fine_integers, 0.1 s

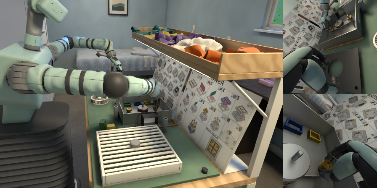R 660 -43 50, 12 15 -98, 58 79 19, 21, tips 13 23 104, 18 56 105, 3 57 105. L 498 285 146, 1 0 -100, -64 77 0, 19, tips 14 -17 90, 14 -61 92, 5 -36 62. Base. Camera 296 -978 521, 27 89 -37, 96 -27 4
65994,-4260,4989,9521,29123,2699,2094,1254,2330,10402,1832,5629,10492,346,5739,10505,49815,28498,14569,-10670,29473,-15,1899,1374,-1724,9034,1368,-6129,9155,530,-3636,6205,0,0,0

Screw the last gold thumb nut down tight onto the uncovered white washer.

66069,-4261,5039,11887,28186,2639,581,1342,3515,10061,1721,4728,10311,358,5318,10401,49833,28487,14564,-10671,29472,-4,1937,1378,-1717,9034,1332,-6129,9155,532,-3654,6178,6,6,-3
